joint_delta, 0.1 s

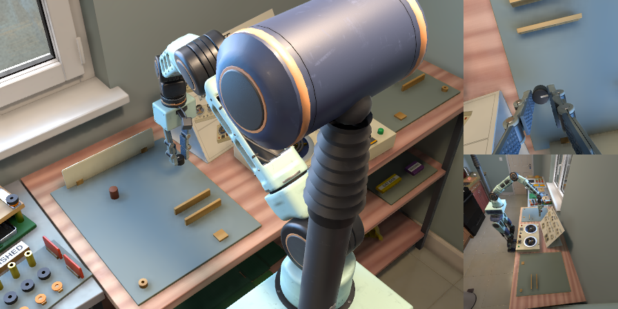R joints -4 51 -20 80 20 52 -24, 611 -92 89, 1 0 -100, -3 100 0, 25. Torso joints 438. Base. Camera -345 502 1085, 58 -47 -67, -64 -77 -1

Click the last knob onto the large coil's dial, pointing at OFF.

R509458463581522475575475 B500500500
